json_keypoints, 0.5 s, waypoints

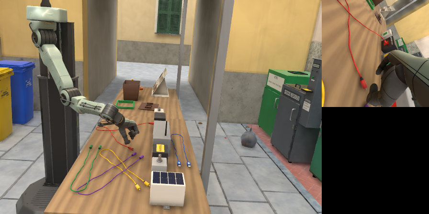R 341 581 52, 5 39 -92, -95 29 7, 17, tips 22 30 129, 23 82 130, 8 52 89, -14 48 79. Base. Camera 1723 696 697, -96 3 -29, 1 100 7
{"arm": {"points": [334.3, 534.0, 162.4, 358.3, 575.3, 50.7, 322.7, 586.2, 53.4], "thumb": [22.1, 30.4, 128.5], "index": [22.8, 81.8, 130.2], "middle": [8.1, 52.0, 89.0], "ring": [-13.5, 48.2, 79.3]}, "base": [0.0, 0.0, 0.000]}

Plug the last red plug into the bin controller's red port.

{"arm": {"points": [324.2, 548.8, 165.5, 352.7, 565.1, 49.1, 332.4, 587.1, 51.0], "thumb": [22.3, 36.2, 128.6], "index": [22.8, 76.8, 130.2], "middle": [8.1, 52.0, 89.1], "ring": [-13.5, 48.0, 78.9]}, "base": [0.1, 0.0, 0.000]}
